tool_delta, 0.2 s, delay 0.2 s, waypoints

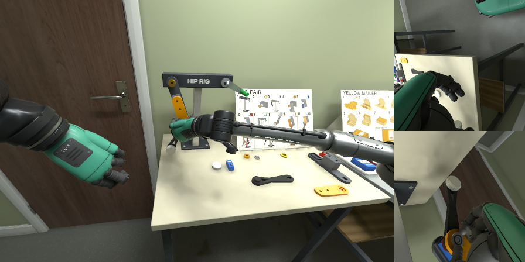R -39 223 476, -18 -1 98, -76 64 -13, 10, tips 17 29 106, 18 64 107, 6 45 63, -10 43 56, -22 42 51. L -200 244 255, -11 70 71, -81 -47 34, 52, tips 15 -13 125, 24 -80 126, 6 -81 125, -10 -40 66, -21 -39 59. Base. Camera 408, 2 48 88, 100 -4 0

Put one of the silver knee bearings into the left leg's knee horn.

R501499513501501500490t502515493i503483491m500499500r500500500l500500500 L499501504500500500500t500500500i500500500r500500500l500500500 B501500500
